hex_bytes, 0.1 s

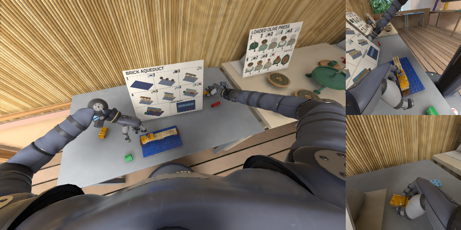R 229 625 543, -68 72 15, 21 0 98, 15, tips 15 25 124, 15 66 125, 6 43 71, -10 40 63, -21 39 57. L -175 556 190, 15 86 -49, -95 0 -30, 49, tips 15 -3 124, 15 -90 125, 7 -43 74, -10 -40 63, -22 -40 58. Base. Head -8 60. Camera 1386, 0 87 50, 100 0 0

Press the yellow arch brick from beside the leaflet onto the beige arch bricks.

800800800800800800FFB8008008008008008008008008008008008007FE8027F27D58028498008008007D480080080080080080080080080080080080080B80280E800800800800800
